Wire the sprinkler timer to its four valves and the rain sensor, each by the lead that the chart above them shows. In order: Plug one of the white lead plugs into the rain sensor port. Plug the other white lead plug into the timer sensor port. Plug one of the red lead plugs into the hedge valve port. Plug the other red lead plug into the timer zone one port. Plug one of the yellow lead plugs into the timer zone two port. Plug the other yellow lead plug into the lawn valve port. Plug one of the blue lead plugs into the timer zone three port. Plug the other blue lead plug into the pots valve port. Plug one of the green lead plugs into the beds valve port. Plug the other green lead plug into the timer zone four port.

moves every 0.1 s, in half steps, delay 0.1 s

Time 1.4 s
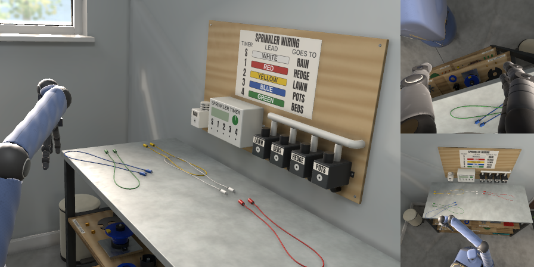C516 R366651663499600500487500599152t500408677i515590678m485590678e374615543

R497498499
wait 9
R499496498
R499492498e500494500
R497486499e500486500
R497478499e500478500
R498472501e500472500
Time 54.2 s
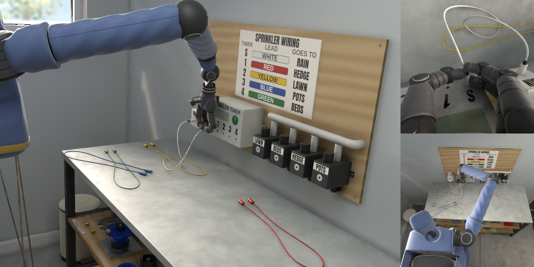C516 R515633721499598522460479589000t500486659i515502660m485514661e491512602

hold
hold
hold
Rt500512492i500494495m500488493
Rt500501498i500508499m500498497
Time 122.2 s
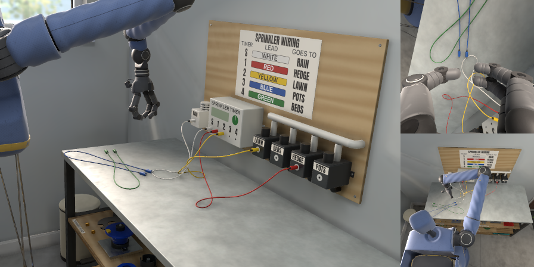C516 R450621708508600495552500586024t500476658i515522660m485523660e480493620

R506548495
R509564491e519544497
R512566489e515542499
R511566490502498499500e515546499
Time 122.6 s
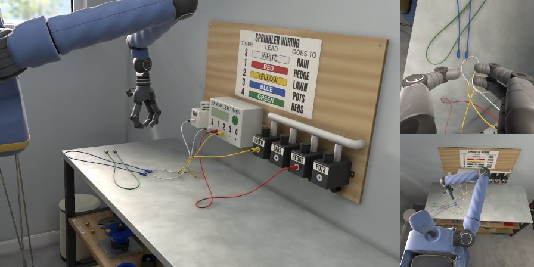C516 R452634706507600495552501586024t500476658i515522660m485523660e483501621

R509566491e517550498
R508566489500496500500e517550498
R509564491500496500500e513546500
R507552492e511538499
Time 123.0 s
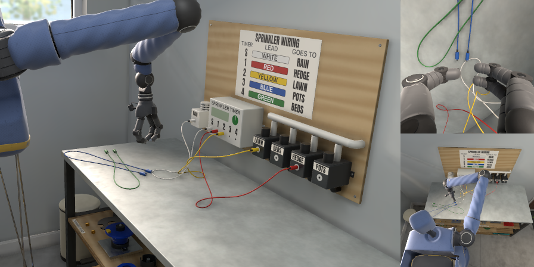C516 R455649704507600495550501587024t500476658i515522660m485523660e486511622

R506536495502498499500e506526499
R501518497e504514498
Re502510499
hold
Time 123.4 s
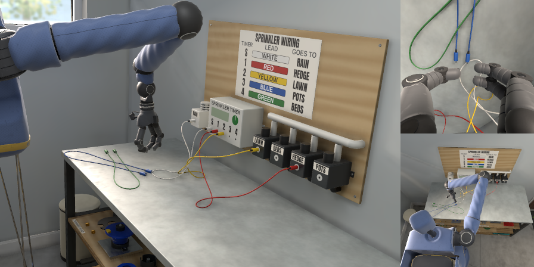C516 R456654703507600496549500587024t500476658i515522660m485523660e487514622

hold
hold
R491518505500502500500
R482540509
R478556514500504500500
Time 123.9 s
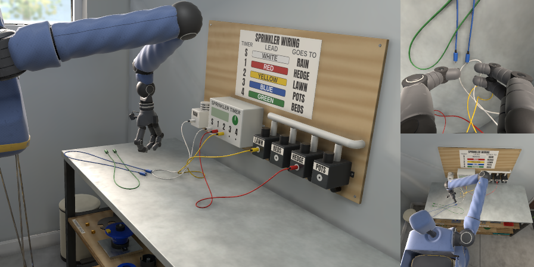C516 R455657704507600496550500587024t500476658i515522660m485523660e487517624

R479560515499506498500
R481554512e499544528
R482546509502502499500e498536521
R488540506e501532511
